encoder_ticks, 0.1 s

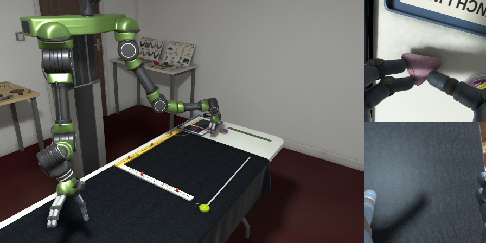R joints 40 11 104 27 -106 43, 520 -531 149, 47 -40 -79, 0 -89 46, 126, tips 0 -75 146, 12 74 147, -12 74 147. L joints 45 22 70 -34 -70 -121, 437 661 28, 0 0 -100, -16 99 0, 19, tips 0 11 130, 12 -30 131, -12 -20 131. Torso joints 606. Base. Camera 1305 -982 903, -52 75 -40, 81 58 3
2507,2177,3227,2353,836,2541,126,0,-75,146,12,74,147,-12,74,147,2563,2300,2849,1667,1255,674,19,0,11,130,12,-30,131,-12,-20,131,606,0,0,2048

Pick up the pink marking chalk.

2507,2177,3227,2353,837,2541,126,0,-75,146,12,74,147,-12,74,147,2562,2299,2902,1676,1211,644,4,0,7,128,12,-26,130,-12,-15,129,606,0,0,2048
